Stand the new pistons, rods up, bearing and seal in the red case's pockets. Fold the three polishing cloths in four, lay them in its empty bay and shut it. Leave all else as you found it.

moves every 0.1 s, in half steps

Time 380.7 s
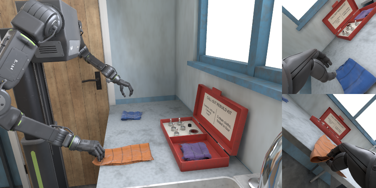C516 R449625434537593504592463509000t511543600i519548605m503549605r489543603l477545592e385538386 L475590554514599499401514508023t513478604i517443605m503443605r489443602l477442592e393514596

R506484500498500506500t506519488
R506480500498500506500i497481491
R506478500498500506500
R506478500500500506500r500499499
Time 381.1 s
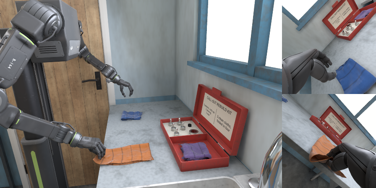C516 R450622434533594503594467509000t511543600i520547605m504549605r489543603l477544592e384537385 L475590554514599499401514508023t513478604i517443605m503443605r489443602l477442592e393514596

R510476499498500508500
R512474499498500508500m500489495
R514472501499500510500
R516470501501500510500
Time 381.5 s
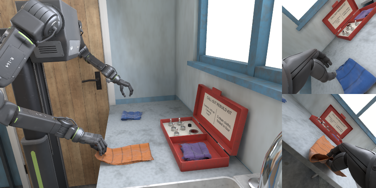C516 R452617434528596502595472509000t511543600i520547605m503549605r490542602l477544592e383535383 L475590554514599499401514508023t513478604i517443605m503443605r489443602l477442592e393514596

R518470501499500512500l500499500
R520470503499500512500t505520488
R522470503499498514500
R526470505499498516500
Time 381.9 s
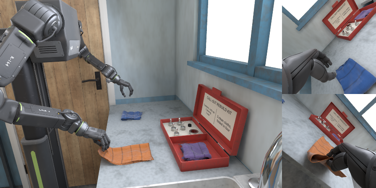C516 R456612435521598502597479510000t511543600i520547605m503549605r490542602l477543592e385534380 L475590554514599499401514508023t513478604i517443605m503443605r489443602l477442592e393514596

R530472504499496520500
R532474504497496520500
R532474504497496522500
R534476504497496522500
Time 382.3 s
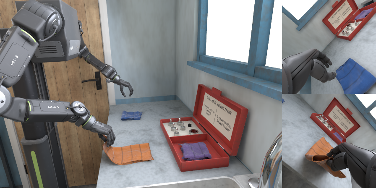C516 R461608435509600501599491512000t511543600i520547605m503549606r490542602l477543592e393535376 L475590554514599499401514508023t513478604i517443605m503443605r489443602l477442592e393514596

R536478506497496522500
R538482506497496522500
R538486506497496522500
R540488506497496522500
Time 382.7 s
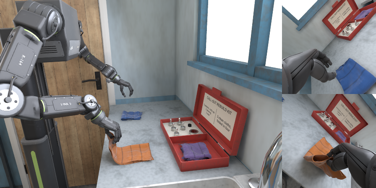C516 R467605436496600499599504514000t511544600i520547605m503549606r490542602l477543592e403536374 L475590554514599499401514508023t513478604i517443605m503443605r489443602l477442592e393514596

R540490506497496522500
R540492506497496522500
R540494506495496522500
R540498506495496522500
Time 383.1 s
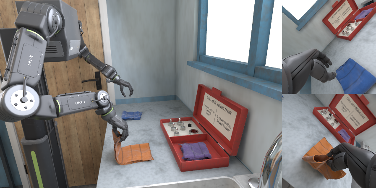C516 R474604437482598497597518516000t511544600i520547605m503549606r490542602l477543592e413539375 L475590554514599499401514508023t513478604i517443605m503443605r489443602l477442592e393514596

R542500506495496522500
R542504506497494522500
R540506508497494522500
R540508506495492520500
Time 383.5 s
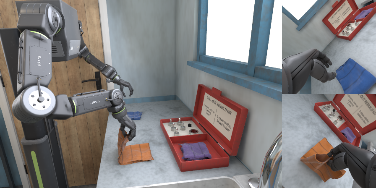C516 R481605438470595494593531519000t511544600i520547605m503549606r490542602l477543592e423541379 L476590554514599499401514508023t513478604i517443605m503443605r489443602l477442592e393514596

R536508506495494518500
R532508504497494516500i496481491
R524506505499496512500
R514504501498498508500
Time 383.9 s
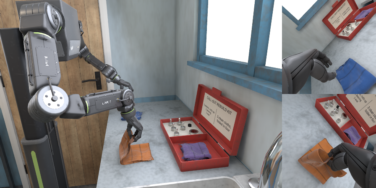C516 R486606439461592491589540521000t511544600i520547605m503549606r490542602l477543592e431543383 L476590554514599499401514508023t513478604i517443605m503443605r489443602l477442592e393514596

hold
hold
hold
R498498500
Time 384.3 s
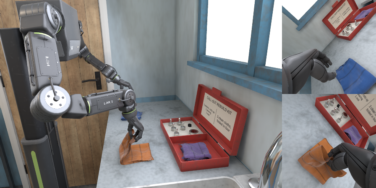C516 R486606439460591490589541521000t511544600i520547605m503549606r490542602l477543592e432543384 L475590554514599499401514508023t513478604i517443605m503443605r489443602l477442592e393514596

hold
hold
hold
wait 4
R506504500500498502500
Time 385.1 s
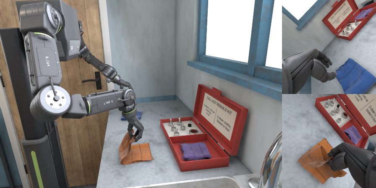C516 R486606439460591490589541521000t511544600i520547605m503549606r490542602l477543592e432543384 L476590554514599499401514508023t513478604i517443605m503443605r489443602l477442592e393514596

R514510501498498506500
R520514503499496510500
R524516503497496512500e537502522
R524518505497496512500e541498522
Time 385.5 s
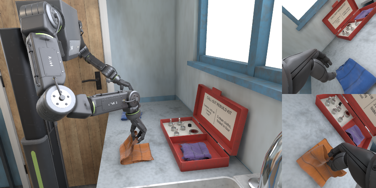C516 R489608440456589489586546522000t511544600i520547605m503549606r490542602l477543592e436543387 L476590554514599499401514508023t513478604i517443605m503443605r489443602l477442592e393514596

R524518505497498512500e545496522
R524518505497498512500e545494522
R524518503497498512500r500499500e543494524
R522518503497496510500e541494524
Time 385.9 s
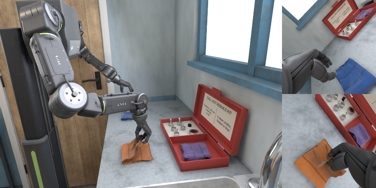C516 R493612441449585486582553523000t511544600i520547605m503549606r489542602l477543592e444543390 L476590554514599499401514508023t513478604i517443605m503443605r489443602l477442592e393514596

R520518503496496508500e537492520
R516520503498496508500e533492520
R516520503498496506500e531492520
R516520501498498506500
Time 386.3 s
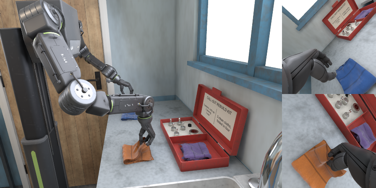C516 R497615441445582484578557524000t511544600i520547605m503549606r489541602l477543592e450541394 L476590554514599499401514508023t513478604i517443605m503443605r489443602l477442592e393514596

R514520501498498506500
R514518501498498506500
R512516501498498506500
R506510502
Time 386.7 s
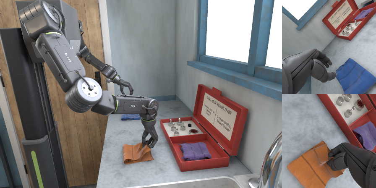C516 R499618441442580482576560524000t511544600i520547605m503549606r489541602l477543592e454541398 L476590554514599499401514508023t513478604i517443605m503443605r489443602l477442592e393514596

R502506500
hold
hold
hold
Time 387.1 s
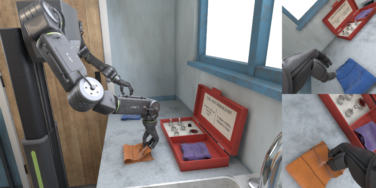C516 R500619442441579482575561524000t511544600i520547605m503549606r489541602l477543592e454541400 L475590554514599499401514508023t513478604i517443605m503443605r489443602l477442592e393514596

R500498500t505516490i497483492m501490495r500502501l499501500
R500498500500500498500t503502499i497493497m501497498r500507501l499505500
R502496500t503485504i500505499m501505499r500514501l499511500
R502496498500502498500t503478505i501509500m501507500r500511500l500513500
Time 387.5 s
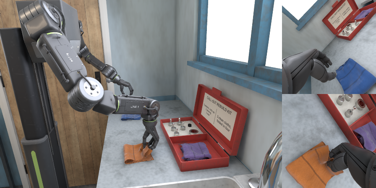C516 R500619442442579482576561524001t511537601i518550605m503552605r489551603l476551592e454541400 L476590554514599499401514508023t513478604i517443605m503443605r489443602l477442592e393514596

R502496498500502498500t504476505i500509500m501506500r500507499
R502496498t501487502m500504500r500504499l501506500
R502496500t500497500i500502500m500501500r500503500
R504496500
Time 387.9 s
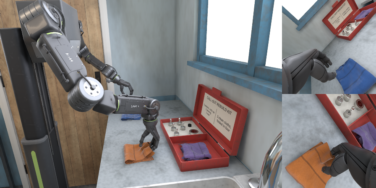C516 R501618442442580482576560523023t513521604i518557605m504557605r489557602l477559592e454541399 L476590554514599499401514508023t513478604i517443605m503443605r489443602l477442592e393514596

R506496500i500499500
R506496500
R508496500500502498500
R508496502
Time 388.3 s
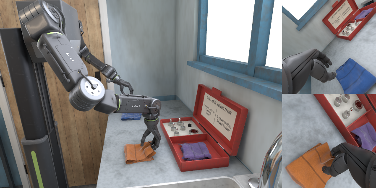C516 R502618442443580482577560523022t513522604i518556605m504557605r489557602l477559592e455541400 L476590554514599499401514508023t513478604i517443605m503443605r489443602l477442592e393514596

R510494501502502496500
R512494501502502496500
R514492501502502496500
R514492501502502496500
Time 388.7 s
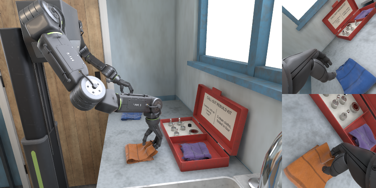C516 R505617443444581484578558522022t513522604i518556605m504557605r489557602l477559592e456541400 L476590554514599499401514508023t513478604i517443605m503443605r489443602l477442592e393514596

R514492501502502494500
R514494499
R514494499502502494500
R514492499502502494500
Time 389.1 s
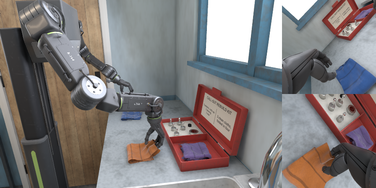C516 R507616443446583485580556522022t513522604i518556605m504557605r489557602l477559592e456540401 L476590554514599499401514508023t513478604i517443605m503443605r489443602l477442592e393514596

R512488501502502492500
R510484501503502490500
R508478500505502484500
R506474498505502482500
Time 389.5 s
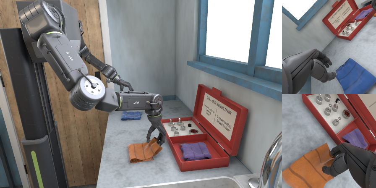C516 R510613443452587487584549522022t513522604i518556605m504557605r489557602l477559592e456540399 L476590554514599499401514508023t513478604i517443605m503443605r489443602l477442592e393514596

R504472498505502480500
R502472498505502480500
R504474500507502480500
R502476500505502482500
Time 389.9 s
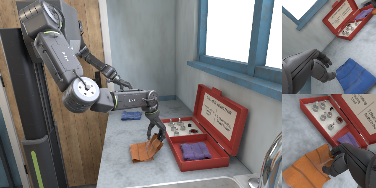C516 R511609443463592490590538522022t513522604i518556605m504557605r489557602l477559592e452540394 L475590554514599499401514508023t513478604i517443605m503443605r489443602l477442592e393514596

R502484498503502488500
hold
R498498500502500498500
hold
hold
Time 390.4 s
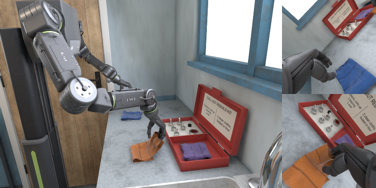C516 R511608443467594492591534522022t513522604i518556605m504557605r489557602l477559592e451540392 L476590554514599499401514508023t513478604i517443605m503443605r489443602l477442592e393514596

R498498498
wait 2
Rt500504500i500496500m500495500r500495500l500495500
hold
Rt500504500i500496500m500495500r500495500l500495500
Rt500503500i500496500m500495500r500495500l500495500
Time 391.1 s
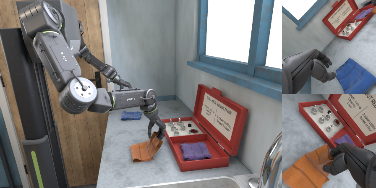C516 R511608443467594492591534522014t513525604i518553605m504552605r489552602l477554592e451540392 L476590554514599499401514508023t513478604i517443605m503443605r489443602l477442592e393514596

Rt500503500i500496500m500495500r500495500l500495500
Rt500503500i500495500m500495500r500494500l500495500
Rt500504500i500495500m500494500r500494500l500494500
Rt500504500i500495500m500494500r500494500l500494500
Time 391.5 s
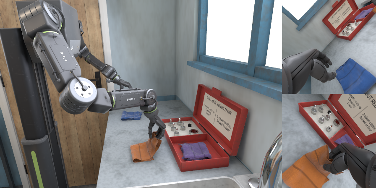C516 R511608443467594492591534522004t513529604i518547605m504546606r489545603l476547592e451540392 L476590554514599499401514508023t513478604i517443605m503443605r489443602l477442592e393514596

Rt500504500i500495500m500494499r500494500l500494500
Rt500504500i500495499m500494499r500495500l501494500
Rt500505500i500494498
Rt500506499
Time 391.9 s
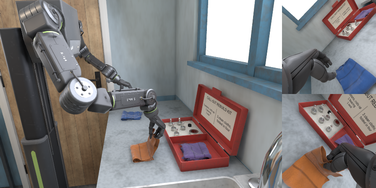C516 R511608443467594492591534522000t513530605i518543605m503541606r489539603l477540592e451540392 L476590554514599499401514508023t513478604i517443605m503443605r489443602l477442592e393514596

Ri499498500m500498499
Rt501511497i499495499m500496498
Rt501515494i499493497m501495497
Rt501516494i499491497m501494497
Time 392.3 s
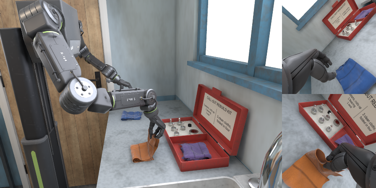C516 R511608443467594492591534522000t513531605i518542606m503541606r489538603l477539592e451540392 L476590554514599499401514508023t513478604i517443605m503443605r489443602l477442592e393514596

hold
hold
Rm500494497
hold
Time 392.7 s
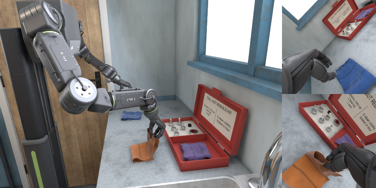C516 R511608443467594492591534522000t513531605i518542606m503541606r489538603l477539592e451540392 L476590554514599499401514508023t513478604i517443605m503443605r489443602l477442592e393514596

hold
hold
hold
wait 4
R494490498500500498500
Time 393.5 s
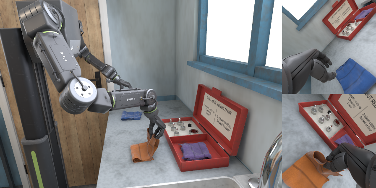C516 R511608443467594492591534522000t513531605i518542606m503540606r489538603l477539592e451540392 L476590554514599499401514508023t513478604i517443605m503443605r489443602l477442592e393514596

R490482497500502496500
R484472495
R482468495502502496500
R480466495502502496500
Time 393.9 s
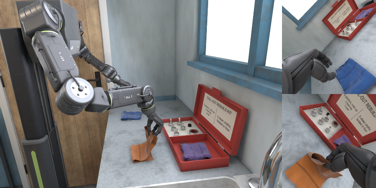C516 R509603443469595492592532521000t513531605i518542606m503540606r489538603l477539592e449539389 L476590554514599499401514508023t513478604i517443605m503443605r489443602l477442592e393514596

R480466495502504494500
R480464495
R478464495502502494500
R474468495502502494500
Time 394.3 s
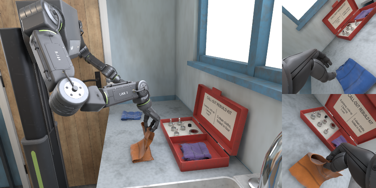C516 R506597442472596494594529520000t513531605i518542606m503540606r489538603l477539592e446538385 L476590554514599499401514508023t513478604i517443605m503443605r489443602l477442592e393514596

R470470494502502494500
R466474492502504494500e480490471
R460478492502504492500
R458482492504502492500
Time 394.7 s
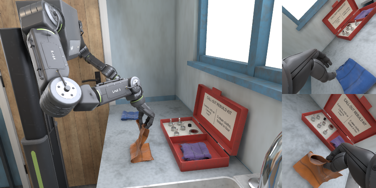C516 R500593441476597495595524518000t513531605i518542606m503540606r489538603l477539592e442537380 L476590554514599499401514508023t513478604i517443605m503443605r489443602l477442592e393514596

R456486492503502490500
R454488492501502490500
R454488492501502490500
R454490492502502492500
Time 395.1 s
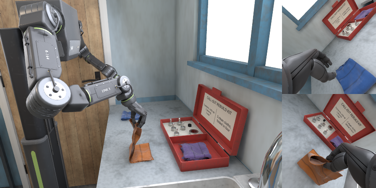C516 R493591440482598496597518518000t513531605i518542606m503540606r489538603l477539592e436536376 L475590554514599499401514508023t513478604i517443605m503443605r489443602l477442592e393514596

R454490492502502492500
R454494492501504490500
R453498490503504488500
R451504491503502488500
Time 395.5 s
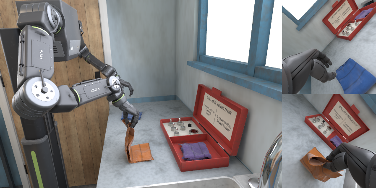C516 R485590439489599498598512516000t513531605i518542606m503540606r489538603l477539592e430534372 L476590554514599499401514508023t513478604i517443605m503443605r489443602l477442592e393514596

R451508491503502486500
R452512493501502486500
R454512492501502486500
R454514492501502486500
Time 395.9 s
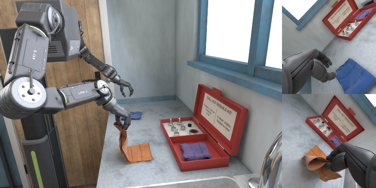C516 R478592438497600499599503515000t513531605i518542606m503540606r489538603l477539592e422533369 L475590554514599499401514508023t513478604i517443605m503443605r489443602l477442592e393514596

R456514492503504488500
R460518492503502488500
R462518492501502490500e470492494
R468520494502502492500
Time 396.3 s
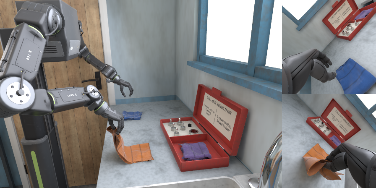C516 R471595437504600500599496513000t513531605i518542606m503540606r489538603l477539592e415532368 L475590554514599499401514508023t513478604i517443605m503443605r489443602l477442592e393514596

R470522496500502494500
R474524495500500496500
R474524495500500496500
R478524495502500496500
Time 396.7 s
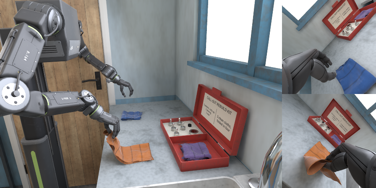C516 R467599436506600500599494513000t513531605i518542606m503540606r489538603l477539592e411532368 L475590554514599499401514508023t513478604i517443605m503443605r489443602l477442592e393514596

R476526495502500496500
R478526495502500494500
R476524495
R478522495500500496500
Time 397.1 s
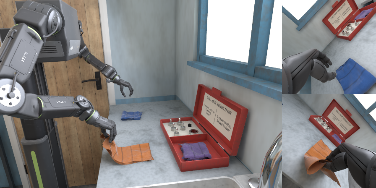C516 R463603436509600501599491513000t513531605i518542606m503540606r489538603l477539592e407532369 L475590554514599499401514508023t513478604i517443605m503443605r489443602l477442592e393514596

R480520497500500496500
hold
R492506498
hold
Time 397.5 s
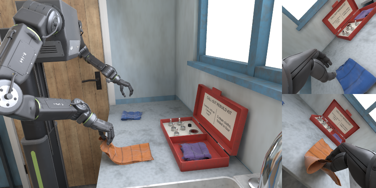C516 R461606436511599501599489513000t513531605i518542606m503540606r489538603l477539592e405532369 L475590554514599499401514508023t513478604i517443605m503443605r489443602l477442592e393514596

hold
hold
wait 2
R512498501500500506500
R522496503499498512500
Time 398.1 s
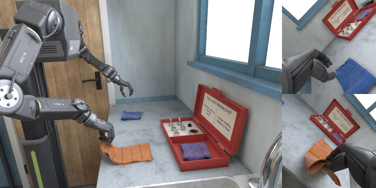C516 R462606436509600501599491513000t513531605i518542606m503540606r489538603l477539592e405532369 L475590554514599499401514508023t513478604i517443605m503443605r489443602l477442592e393514596

R532494504497498520500
R538492506497496524500
R540490508495496526500
R540490508495496526500
